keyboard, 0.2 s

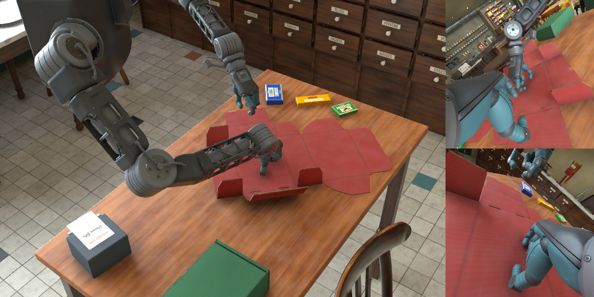R 89 1115 1221, 2 100 1, 34 -2 94, 28, tips 16 17 106, 16 76 108, 6 44 74, -10 40 66. L 29 1022 1380, 8 99 -14, -46 16 87, 28, tips 16 -17 107, 16 -77 107, 6 -44 74, -10 -40 66. Base. Camera 1914, -3 65 76, 100 5 0

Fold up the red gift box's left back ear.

R> z6 L> d40 f7 w15 q2 j1
